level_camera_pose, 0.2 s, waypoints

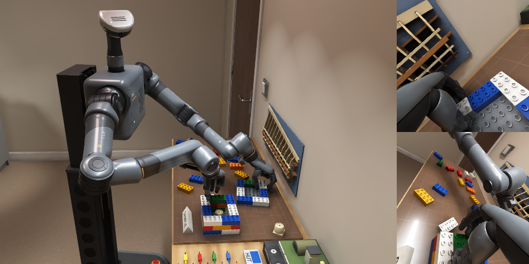R 61 721 1080, -1 100 0, 41 0 91, 42, tips 17 18 124, 26 76 125, 6 77 125, -13 40 67. L 290 784 1227, 2 100 0, -99 2 11, 29, tips 16 -24 124, 26 -69 125, 6 -69 124, -13 -42 58. Base. Camera 825, 1 40 92, 100 -2 0
R515680520499600500541500591042t500500500i500500500m500500500r500500500 L573696557502600500401502511029t500500500i500500500m500500500r500500500 B500500500

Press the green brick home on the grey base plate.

L573696557501600500401501511031t500501500i500499500m500499500r500501500
